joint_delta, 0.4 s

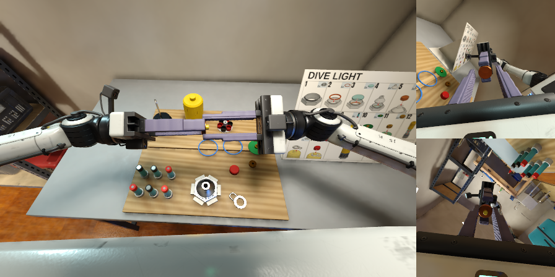R joints 42 58 -63 117 -23 37 -125, 372 -10 1041, 0 100 0, -87 0 -50, 32. L joints 64 61 -88 117 -2 34 -52, 371 8 1042, 0 -100 0, -50 0 87, 52. Torso joints 365. Base. Head -2 55. Camera 142 -3 1324, 57 -2 -82, -4 -100 0

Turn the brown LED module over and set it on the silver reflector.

R500500500500500500500517 L500500500500500500500470 B500500500 E501500
